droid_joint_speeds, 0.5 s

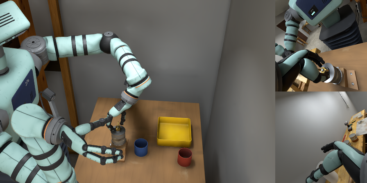R joints 60 24 29 135 64 -146 150, 475 -348 462, 92 38 -7, 37 -92 -13, 81, tips 13 -10 103, 18 89 104, 3 90 105. L joints 89 41 -74 88 155 -94 -51, 417 24 139, 0 0 -100, 76 65 0, 28, tips 12 -19 104, 20 -60 105, 5 -60 105. Torso joints 275. Base. Camera 578 -835 965, -7 79 -61, 100 9 -1

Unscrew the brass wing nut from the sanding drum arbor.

[-0.01, 0.00, 0.00, 0.00, 0.00, 0.00, 0.00, 0.00, 0.000, 0.000, 0.000, 0.000, 0.000, 0.000, 0.000, 0.000, 0.000, -0.04, 0.14, -0.02, 0.22, -0.29, 0.47, 0.32, 0.90, 0.003, -0.021, -0.004, -0.001, 0.013, -0.002, 0.000, 0.013, -0.004, 0.002, 0.000, 0.000, 0.000]
